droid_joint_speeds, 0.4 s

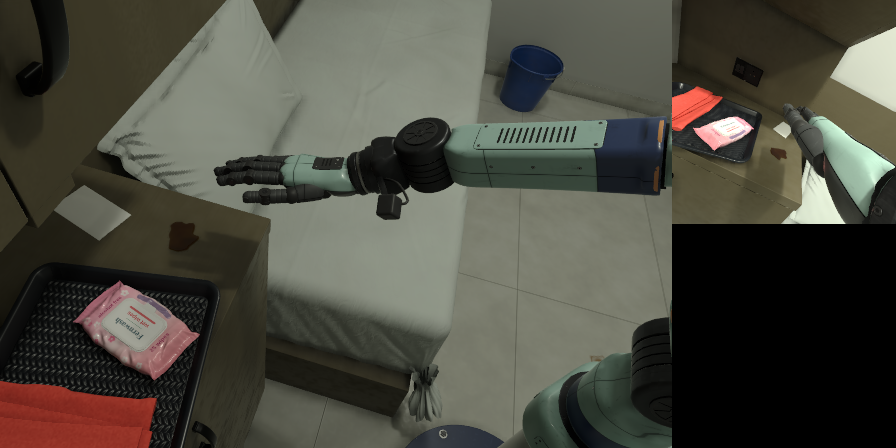R joints -37 16 -4 103 83 23 -79, 467 409 1026, 9 43 -90, 66 65 38, 30, tips 56 103 74, 27 143 96, 5 153 102, -17 145 97, -40 121 87. Camera 57 626 1591, 50 -40 -77, -50 -86 12

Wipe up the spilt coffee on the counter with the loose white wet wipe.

[-0.06, 0.60, -0.03, -0.66, -0.22, -0.03, 0.13, 0.69, 0.000, 0.000, 0.000, 0.000, 0.000, 0.000, 0.000, 0.000, 0.000, 0.000, 0.000, 0.000, 0.000, 0.000, 0.000]
